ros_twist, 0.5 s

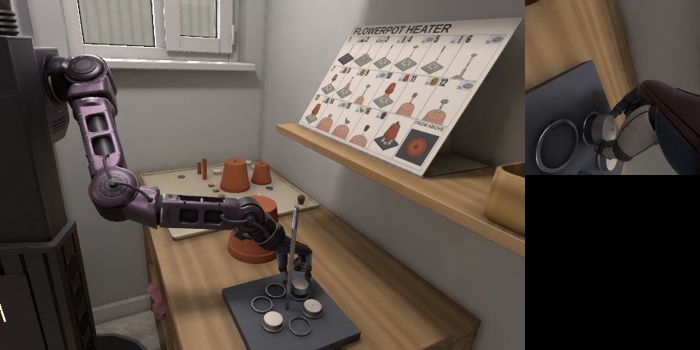R -192 -641 833, -43 -20 -88, 43 -90 0, 21, tips 12 16 104, 12 61 105, 5 37 53, -8 36 47, -18 35 42. Base. Camera -763 -464 1319, 92 -13 -37, -12 -99 5

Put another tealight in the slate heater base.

twist: {linear: {x: 0.000, y: 0.000, z: -0.017}, angular: {x: 0.00, y: 0.00, z: 0.00}}
gripper: {position: 0.005}
thumb: {thumb_x: 0.000, thumb_y: 0.000, thumb_z: 0.000}
index: {index_x: 0.000, index_y: 0.000, index_z: 0.000}
middle: {middle_x: 0.000, middle_y: 0.000, middle_z: 0.000}
ring: {ring_x: 0.000, ring_y: 0.000, ring_z: 0.000}
little: {little_x: 0.000, little_y: 0.000, little_z: 0.000}
cmd_vel: {linear: {x: 0.000, y: 0.000}, angular: {z: 0.000}}
